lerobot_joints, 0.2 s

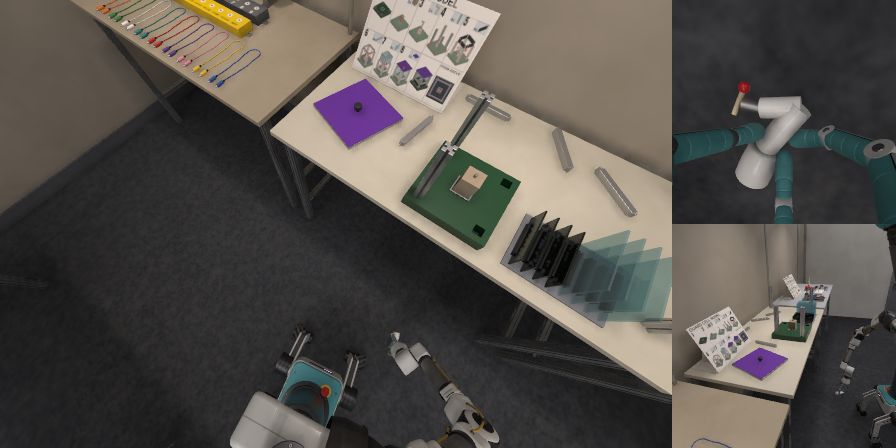R joints 43 47 -85 70 -150 25 138, 382 -315 104, 20 3 -98, -19 98 -1, 18, tips 0 -26 199, 10 6 200, -8 5 198. Torso joints 95. Base. Head 24 69. Camera 370 15 1559, 33 15 -93, 40 -92 -1
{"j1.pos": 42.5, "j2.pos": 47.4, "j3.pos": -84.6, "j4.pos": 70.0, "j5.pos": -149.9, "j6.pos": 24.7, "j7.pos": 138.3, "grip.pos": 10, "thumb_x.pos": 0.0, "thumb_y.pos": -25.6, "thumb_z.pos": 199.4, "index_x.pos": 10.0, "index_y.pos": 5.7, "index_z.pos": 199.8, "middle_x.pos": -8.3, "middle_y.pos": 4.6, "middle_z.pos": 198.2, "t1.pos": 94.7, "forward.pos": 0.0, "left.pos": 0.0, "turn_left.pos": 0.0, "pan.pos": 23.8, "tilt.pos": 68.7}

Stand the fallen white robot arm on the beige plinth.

{"j1.pos": 42.7, "j2.pos": 47.2, "j3.pos": -84.9, "j4.pos": 69.4, "j5.pos": -149.5, "j6.pos": 24.3, "j7.pos": 138.0, "grip.pos": 2, "thumb_x.pos": 0.0, "thumb_y.pos": -15.8, "thumb_z.pos": 197.2, "index_x.pos": 7.1, "index_y.pos": -3.8, "index_z.pos": 197.4, "middle_x.pos": -9.3, "middle_y.pos": 2.4, "middle_z.pos": 198.4, "t1.pos": 94.7, "forward.pos": -0.1, "left.pos": -0.2, "turn_left.pos": 0.0, "pan.pos": 23.8, "tilt.pos": 68.7}
